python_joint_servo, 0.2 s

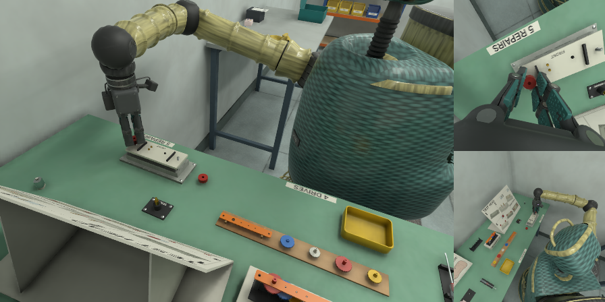R joints 105 26 91 102 105 94 -122, 680 46 895, 0 0 -100, -32 95 1, 22. Torso joints 407. Camera 514 632 1329, -11 -76 -64, -99 10 6
arm.servo_j([1.831, 0.445, 1.588, 1.777, 1.830, 1.644, -2.124])
arm.gripper.move(0.022)
torso.move(0.407)

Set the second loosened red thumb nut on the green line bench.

arm.servo_j([1.825, 0.446, 1.598, 1.779, 1.823, 1.652, -2.286])
arm.gripper.move(0.000)
